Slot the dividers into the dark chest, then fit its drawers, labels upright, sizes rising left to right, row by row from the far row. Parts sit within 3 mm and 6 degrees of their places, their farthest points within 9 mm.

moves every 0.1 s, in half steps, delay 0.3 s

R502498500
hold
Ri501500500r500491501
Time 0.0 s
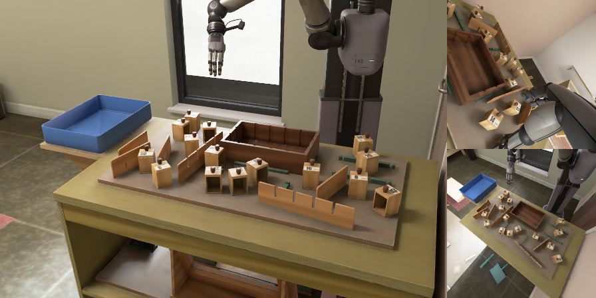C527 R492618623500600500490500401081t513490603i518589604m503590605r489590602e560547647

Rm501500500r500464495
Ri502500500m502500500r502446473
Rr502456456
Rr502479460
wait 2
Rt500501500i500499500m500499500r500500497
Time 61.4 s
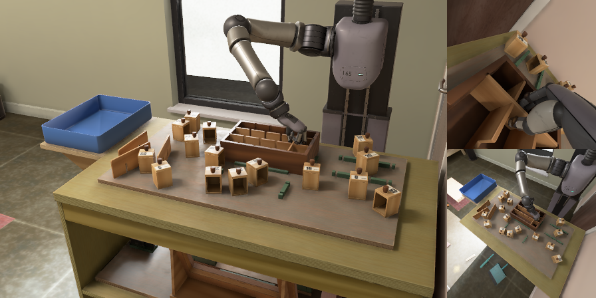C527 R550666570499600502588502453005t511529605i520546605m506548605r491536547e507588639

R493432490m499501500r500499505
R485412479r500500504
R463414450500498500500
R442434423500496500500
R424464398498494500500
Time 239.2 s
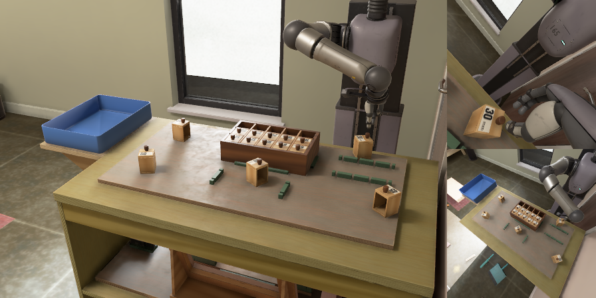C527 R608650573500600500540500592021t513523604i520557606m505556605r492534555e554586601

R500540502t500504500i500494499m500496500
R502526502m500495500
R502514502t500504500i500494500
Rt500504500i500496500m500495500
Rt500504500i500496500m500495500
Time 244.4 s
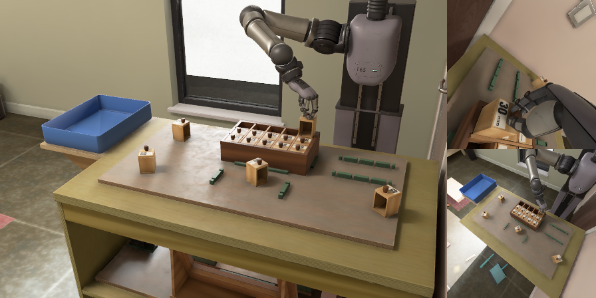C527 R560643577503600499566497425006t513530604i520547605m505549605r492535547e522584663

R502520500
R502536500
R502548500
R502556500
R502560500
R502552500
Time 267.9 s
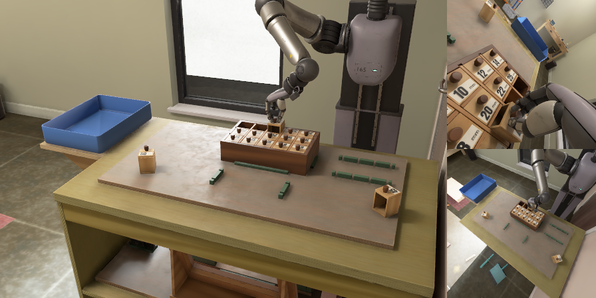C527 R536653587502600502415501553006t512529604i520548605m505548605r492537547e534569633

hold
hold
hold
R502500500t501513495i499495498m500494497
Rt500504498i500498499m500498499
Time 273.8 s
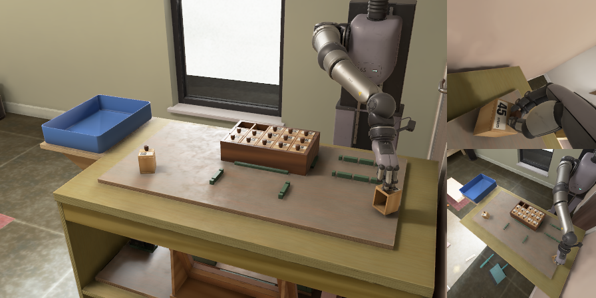C527 R597654495500600500493500400006t513529604i520548605m505547605r492534551e579599590

R444414575500486500500
R426448602500480500500e356434576
R415476619500478500500r500501498e351452593
R411490625502476500500e360472602
R411498625502476500500e374486609
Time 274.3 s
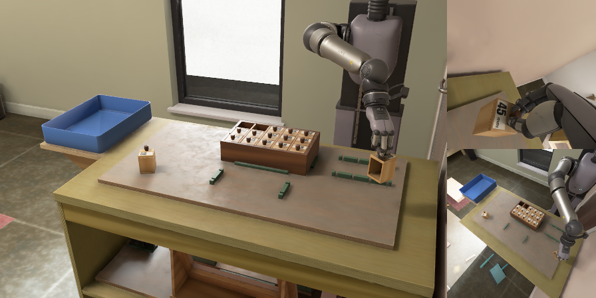C527 R589635504499600499500499400006t513529604i520548605m506547605r492534549e562584598

R413500623502476500500e386498615
R413500623502476500500e399508620
R411500623502476500500e409518623
R411500623502476500500
R411500621502476500500
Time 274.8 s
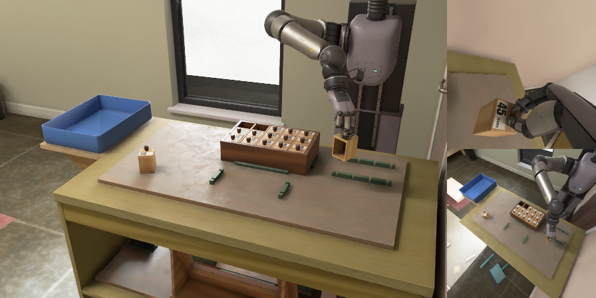C527 R571633529499600499517499401006t513529604i520548605m506547605r492535547e536580620

R411500621502476500500
R411500621502476500500
R411500621502474500500
R411500621500474500500
R411500621502474500500
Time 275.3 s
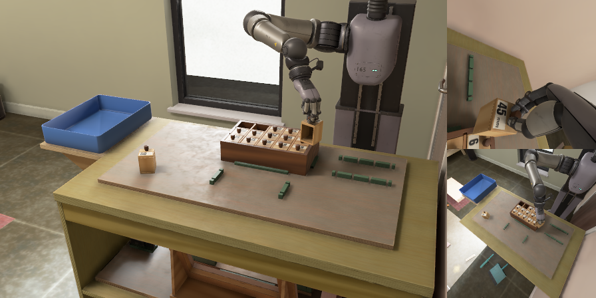C527 R553633554500600500532500405006t513529604i520548605m506547605r492535547e523586646

R411500621502476500500
R411500619502476500500
R416510613502478500500
R427522598502480500500
R446536573502486500500
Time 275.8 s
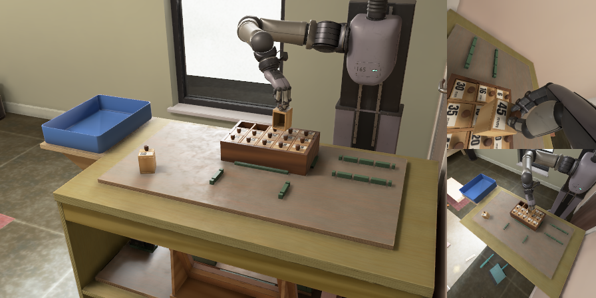C527 R535633578500600499548500412006t513529604i520548605m506547605r492535547e521596671

R467542546502490500500
R483536523
hold
R498510502
Rt500516494i499492497r500501499
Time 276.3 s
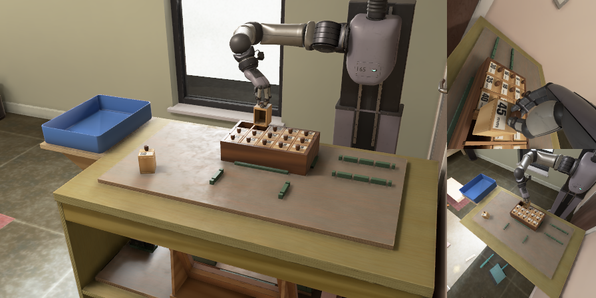C527 R524639593500600500557500418006t513529604i520548605m506547605r492535547e523602682

hold
hold
R500500498498498500500
R498502498498498498500
R498508498498498498500
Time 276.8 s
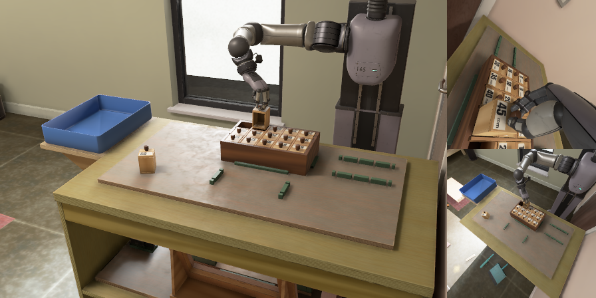C527 R524641593500600500557500418006t513529604i521548605m506547605r492536547e523603682

R500512500
R502510500
hold
hold
hold
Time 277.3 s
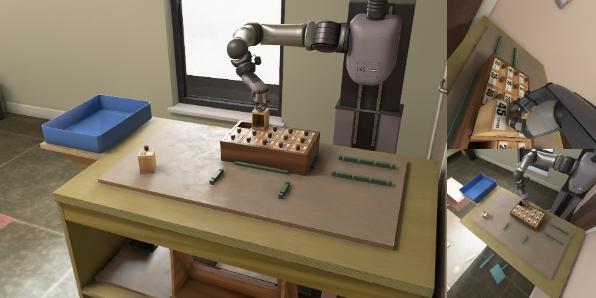C527 R523643593501600499558499418006t513529604i521548605m506547605r492536546e523603682

R502508500
R502520500500502500500
R502536500
R502546500498504500500
R502556500
R502560500
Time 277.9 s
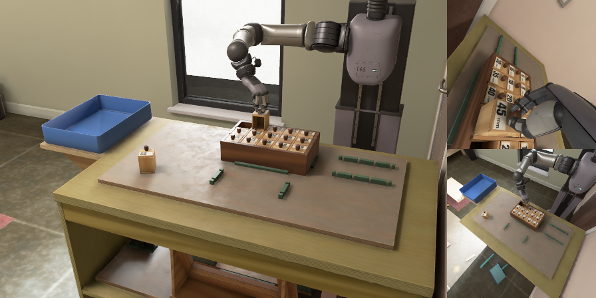C527 R523645593501600499557499418006t513529604i521548605m506547605r492536546e523603683

R502554500
R502542498
hold
R502510500
R502502500
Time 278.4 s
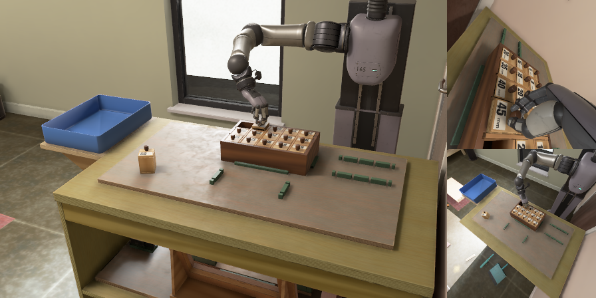C527 R523656593501600498556498417006t513529604i521548605m506547605r492536546e523604683

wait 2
Rt500508498i499496499m499495498
R502498500t501500500i500499500m500499500
Rt500498500i500501500m500501500
R502494500t500497500i500503500m500503500
R502482500t500497500i500504500m500504500
R498466496t500495500i500507500m500508500r500499502
R481450479500506500500t500497500r500498505
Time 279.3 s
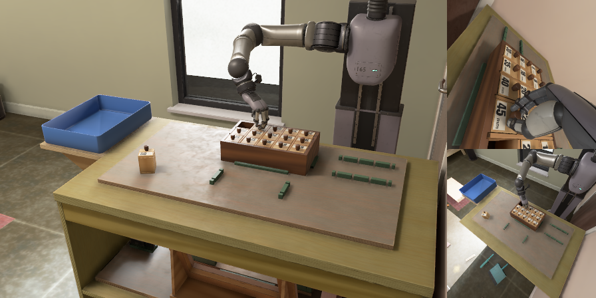C527 R523658593501600498556498417010t513527604i521549605m506549605r492536546e523604683

R460444460502514500500i499504500m500504500r500498506
R434456436502524500500r500498505
R415472417502530502500r500500504e482468423
R404488405500534502500r500500503e485470407
R400498402500536502500e488476395
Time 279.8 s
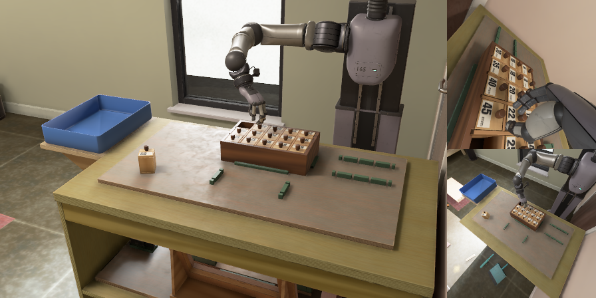C527 R518649588501600499551499414021t513523604i520556605m506556606r492534552e522601678

R398502400500538500500
R398502402500538500500
R405502407500536502500
R413502415500532502500
R432502434500526502500
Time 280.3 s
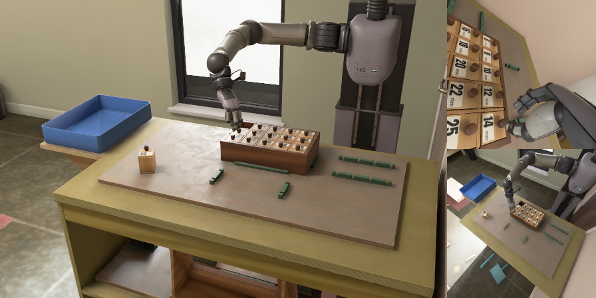C527 R498648569501600500528499404021t513523604i520556605m506556606r492534555e520596657

R451502453500518502500
R472500474
hold
R498498496
hold
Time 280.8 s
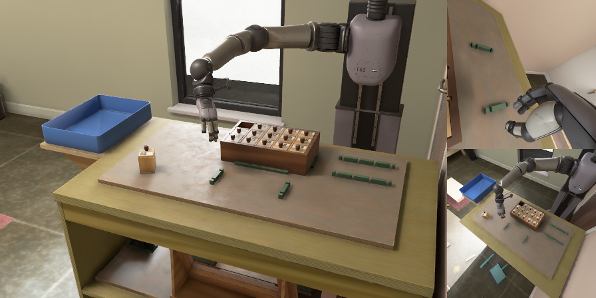C527 R484649556501600500512500401021t513523604i520556605m506556606r492534555e523597637

hold
B500499500
B502492500
B506480500
B510466500
B514454499
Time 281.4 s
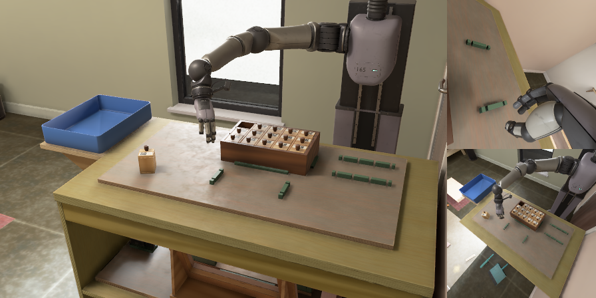C527 R483649556500600500511500401021t513523604i520556605m506556606r492534555e523597636

B516445499
B517440499
B517440500
B517443500
B515450499
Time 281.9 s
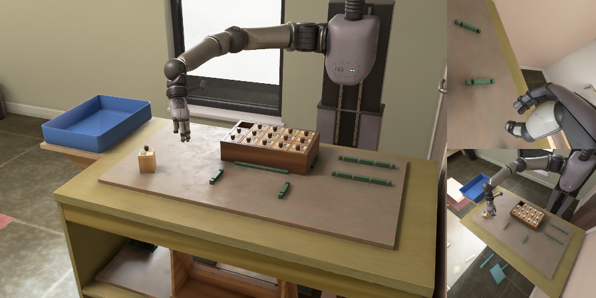C527 R458649559500600500511500401021t513523604i520556605m506556606r492534555e498597640

B512461499
B507474500
B503488500
hold
hold
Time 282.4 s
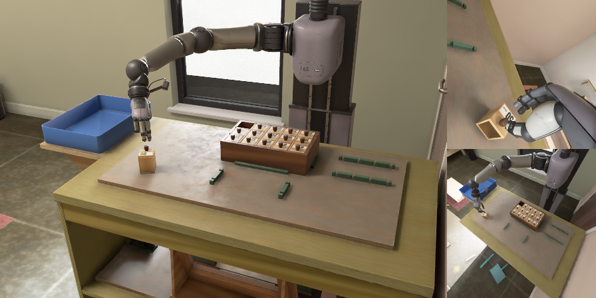C527 R432650563500600500511500401021t513523604i520556605m506556606r492534555e474597643

hold
hold
hold
hold
hold
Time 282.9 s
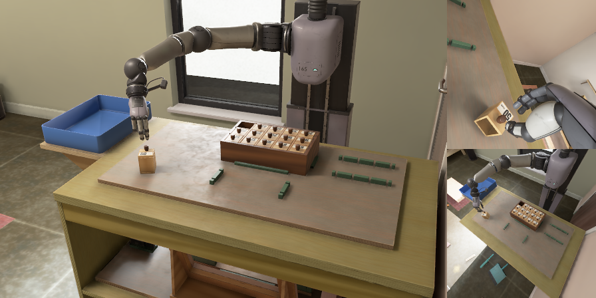C527 R433649563500600500511500401021t513523604i520556605m506556606r492534555e474597643

R506506500
R506520500
R506538498
R508548498
R506548498
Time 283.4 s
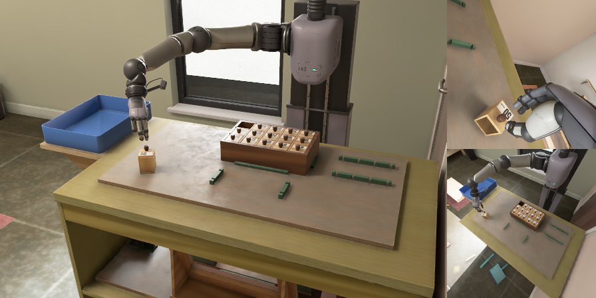C527 R433650563500600500511500401021t513523604i520556605m506556606r492534555e473598643

R506540500t500504500i500496500m500495500
R504526500t500505500i500495500m500494500
Ri500495500m500494500
Rt500504500i500495500m500494500
R502500502t500501500i500495500m500494500
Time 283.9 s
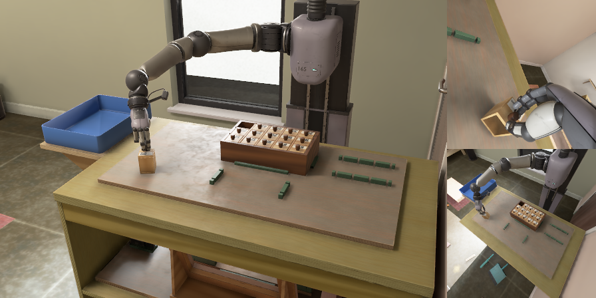C527 R433659562500600500511500401015t513525604i520553605m506553606r492534555e474601642

Rt500499500i500495500m500498500
Ri500494500m500500499
Ri500494500
Rt500506499i499498499m499496499
Rt501514496i499497497m499493497r500500498
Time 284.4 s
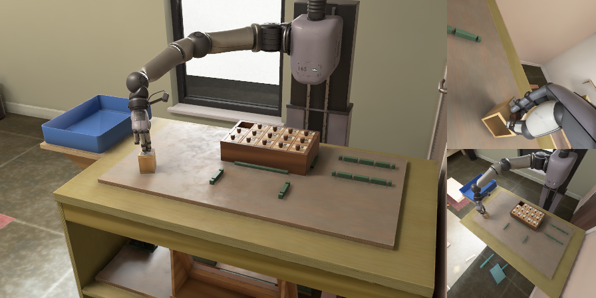C527 R434659562500600500511500401010t513525605i520547606m506548606r492534555e474602642

Rt502520493i498494496m499491496
R500492502t502520493i498493495m500491496r500500497
R500478500t501516495i498493497m500492497
R502452500t501513496i499495498m500493497r500500498
R504420500r500500498
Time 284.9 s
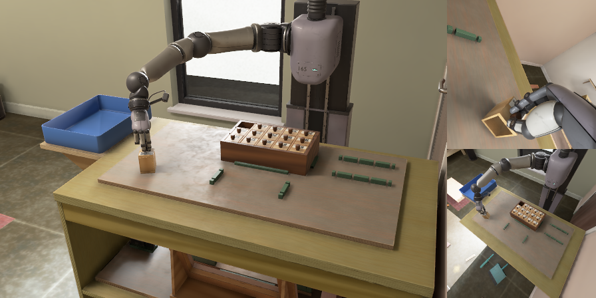C527 R434660563500600500511500401006t513528604i520545605m505547605r492534553e474602642

R510394505500492500500r500500498
R523378511500480500500m499492496r500500498
R541386520500460500500
R562414529500440500500r500501498
R578448536500426500500i498494498m499491496
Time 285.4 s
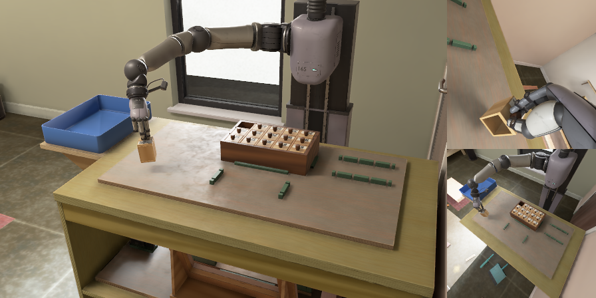C527 R434645563500600500515500401006t513528604i520545605m506548606r492534550e473595644

R584474541500418500500t501515495e493500522
R586488541500416500500t501517494i498492497m499490495r500501499
R589494543500414500500t501518494
R588498541500414500500m499489495
R588498541502412498500t501517494r500501499
